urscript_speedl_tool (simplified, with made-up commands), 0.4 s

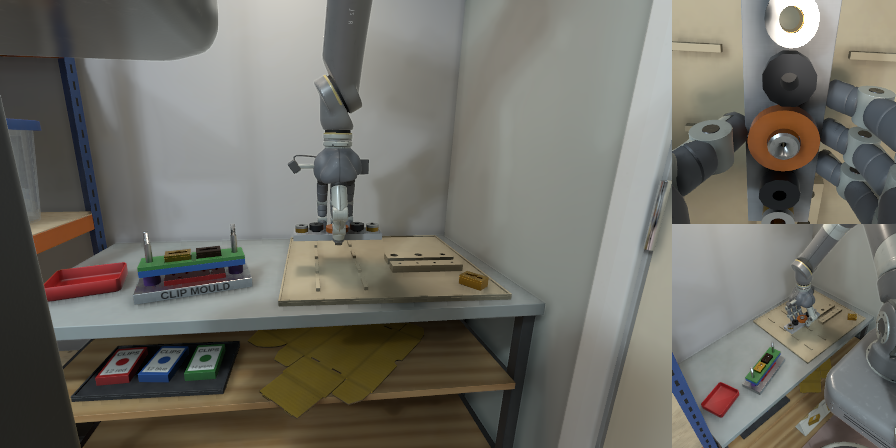R 4 191 702, 0 100 1, -8 -1 100, 49, tips 0 -37 175, 30 35 178, 0 35 178, -30 35 177. Camera 292, 0 25 97, 100 -1 0

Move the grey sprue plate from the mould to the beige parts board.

speedl(in_tool([-0.002, -0.001, 0.073, 0.00, 0.00, 0.00]), a=5)
rq_move(197)
set_thumb([0.000, 0.000, 0.000])
set_index([0.000, 0.000, 0.000])
set_middle([0.000, 0.000, 0.000])
set_ring([0.000, 0.000, 0.000])
